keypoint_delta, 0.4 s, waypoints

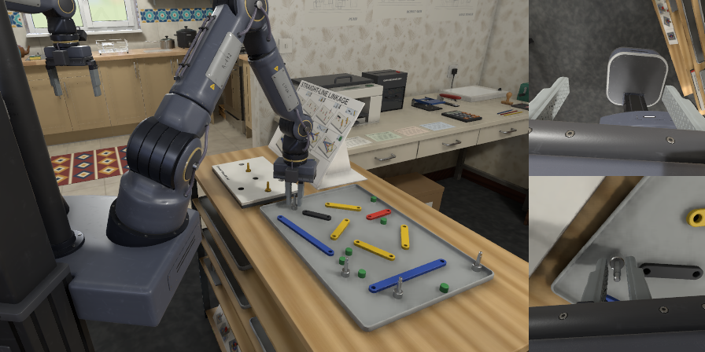R 76 503 903, 0 100 0, 95 0 -31, 21. L -534 209 1032, 0 100 0, 99 0 -14, 110. Base. Camera 536, -1 42 91, 100 2 0

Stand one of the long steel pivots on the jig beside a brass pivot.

R500499499519500495480500508 L500500500500500500500500500 B500500500
